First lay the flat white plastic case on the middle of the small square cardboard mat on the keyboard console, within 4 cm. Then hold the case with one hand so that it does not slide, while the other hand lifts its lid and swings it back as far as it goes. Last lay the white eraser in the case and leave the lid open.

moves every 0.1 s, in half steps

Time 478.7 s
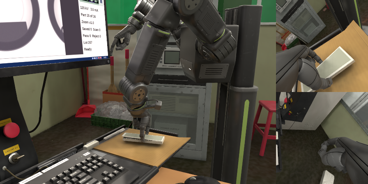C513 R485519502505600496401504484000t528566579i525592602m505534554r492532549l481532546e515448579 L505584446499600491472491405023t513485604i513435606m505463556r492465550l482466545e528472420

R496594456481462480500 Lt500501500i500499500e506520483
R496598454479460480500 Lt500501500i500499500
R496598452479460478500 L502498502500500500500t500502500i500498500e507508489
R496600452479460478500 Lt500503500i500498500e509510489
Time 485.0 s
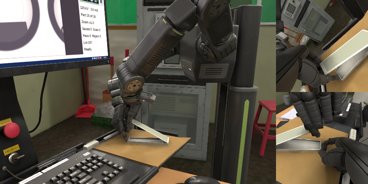C513 R494587463555582484451516414000t528566579i525593602m505534554r492532549l481532546e494536563 L494572450477597504473498404011t513477604i513445605m505464559r492466552l482466547e542474410

R498486502 Lt500501500i500499500m500500499r500500499l500500499
R500478502 Li500499500
R506474503 Lt500502500i500498500
R518480502 Lt500503500i500497500
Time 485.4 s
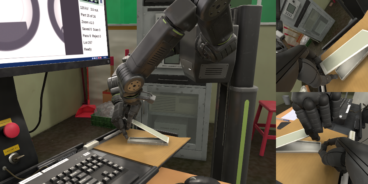C513 R494584463555582485451517414000t528566579i524592603m505534554r492532549l481532546e494534563 L494572450477597504473498404013t513479605i513443605m505464558r492466551l482466546e542474410

R528488498 Lt500506500i500494500m500500501r500500501l500500501
R528500498i500501499 L502496502500494500500t500511500i500489500m500500502r500500502
R522508499 L502496500500488500500m500500503l501501502
R510512503 L502496500500484500500m500500503r500500502l501501502
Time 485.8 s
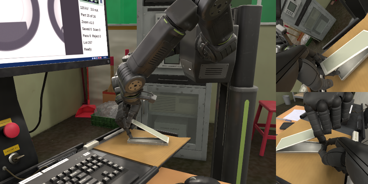C513 R498584462555582485451517414000t528566579i524592602m505534554r492532549l481532546e493534563 L494572450477597504476498403028t513489605i513432605m505464560r492466553l482467548e543474410

R499514504 L500496502500484500500
R487510506 L500498502500488500500r500500502l500500501
R480506505 L500498502l500500501
R478500505 Lm500500501
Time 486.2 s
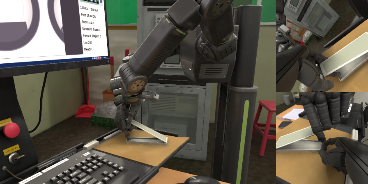C513 R496586463555582485451517414000t528566579i524593602m505534554r492532549l481532546e494535563 L493571450477597502483498402030t513491605i513431605m505464562r492466555l482467550e544473409

R480500505
R488502504
R496504502
R502504502
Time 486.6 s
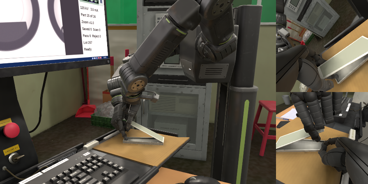C513 R494587463555582485451517414000t528566579i524593602m505534554r492532549l481532546e494535563 L493571450477597502483498401030t513491605i513431605m505464563r492466555l482467550e544473409

R504504501
hold
R502504502i499499501
hold
Ri499498501
Ri498498501
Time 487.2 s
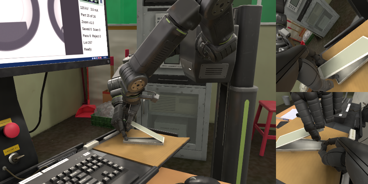C513 R494587463555582484451516414000t528566579i525593602m505534554r492532549l481532546e494536563 L493571450477597502483498402030t513491605i513431605m505464563r492466555l482467550e544473409

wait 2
L504498499498498500500
Ri497499500 Lt500494500i500506500
Lt500489500i500510500
Ri497498500 Lt500497500i500503500m500500499r500500499
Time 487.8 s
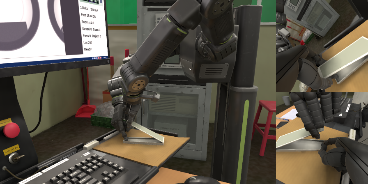C513 R494587463555582484451516414000t528566579i525593601m505534554r492532549l481532546e494536563 L494571449477597501484497401020t513484605i513438605m505464563r492466555l482467550e544473409

Ri497498501 Lt500499500i500501500m500499500r500501500
Lt500499500i500503500
Lt500497500m500500499r500500499l500500499
Ri497497501 L502500502m500500498
Ri496497501 Lt500496499i500504499m500500497r500500498l500500498
L504494501i500504499r500500498
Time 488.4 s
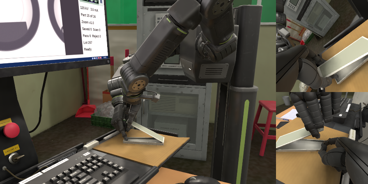C513 R494587463555582484451516414000t528566579i525593602m505534554r492532549l481532546e494536563 L494571449477597501484497401019t512483604i513440605m505463560r492466554l482467548e544473409

L510482501499498496500l500499499
L520466499499498492500
L532450498498500486500
L546440496498500482500
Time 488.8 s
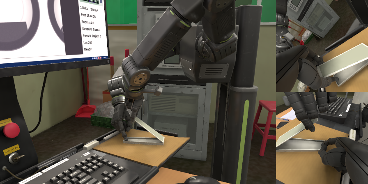C513 R494587463555582484451516414000t528566579i525593602m505534554r492532549l481532546e494536563 L497566449481598501484498401018t512482604i513440605m505463559r492466553l482466548e546469411

L558436495497500480500
L570440493497500478500
Ri496497501 L580446492497500476500e555454519
L585456489497500476500e562468510
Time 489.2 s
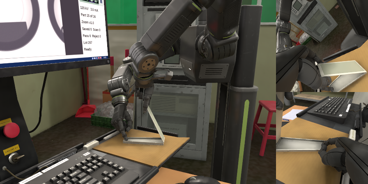C513 R494587463555582484451516414000t528566579i524593602m505534554r492532549l481532546e494536563 L509557447493600499484498401016t513481604i513442605m505463559r492466553l482466548e554460414

L589466489495500476500e563478504
Ri496496502 L585478489495500478500e558490499
L575488490495500480500e546494498
L563498492498500482500t500501501i500499501m500500503r500500503l500501502
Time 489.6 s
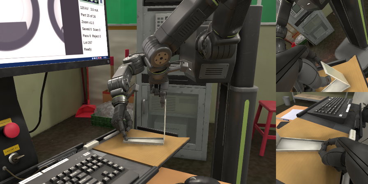C513 R494587463555582484451515414000t528566579i524593602m505534554r492532549l481532546e494536563 L522553445504600497484498401015t513480604i513442605m505463559r492466553l482466548e564457415

L554502493498500486500t500499500i500501500m500500502r500500502
Ri496497501 L544504494498500488500m500500501r499500500l501500500
L538504497499500490500m500500501r500500501l500500501e512500498
L528504498t500498500i500502500m499500500r500499500l501500500e510504497
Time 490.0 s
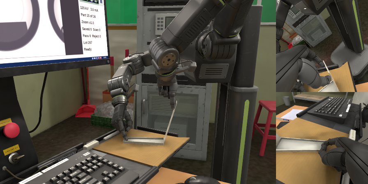C513 R494587463555582484451515414000t528566579i524593602m505534554r492532549l481532546e494536563 L529554444510599496484498401013t513479604i513443605m505463561r492466555l482467549e567456415

Ri497497501 Lm500500499r500500499l500500499e505504495
hold
L504500501m500500501r500500501l500500501
Lt500499500m500500501r500500501l500500501
hold
Li500500501m500500499r500500499l500500499
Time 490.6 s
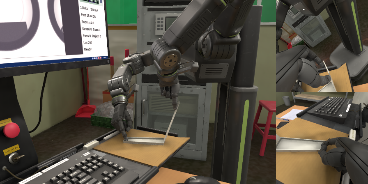C513 R494587463555582484451515414000t528566579i525592602m505534554r492532549l481532546e494536563 L531554444511599496484498401012t512478604i513444605m505464561r492466554l482467549e568457415

Ri496497500 Lt501501500i500498500
Lt501507500i500493500m500500501r500500501l501500500
Ri496498500 Lt500511501i500489500l500500501
Ri496497501 Lt500511500i500489500m500500502
Ri496496501 Lt500507500i500490500l500500501
